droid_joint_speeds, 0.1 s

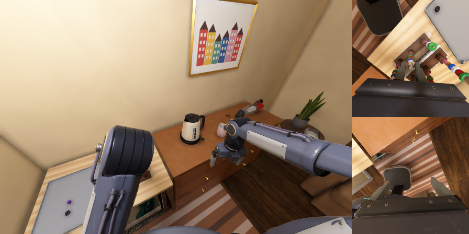R joints 7 4 11 112 -23 67 14, 364 -254 1063, 0 0 -100, 0 -100 0, 110. L joints -52 49 -77 109 36 55 120, 423 237 961, -1 -1 -100, 39 92 -1, 24. Torso joints 533. Base. Camera 59 -5 1568, 80 -4 -60, -5 -100 0

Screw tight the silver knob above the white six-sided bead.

[0.00, 0.00, 0.00, 0.00, 0.00, 0.00, 0.00, 0.00, 0.00, 0.03, 0.00, -0.01, 0.01, 0.00, 0.05, 0.78, 0.000, 0.000, 0.000, 0.00]
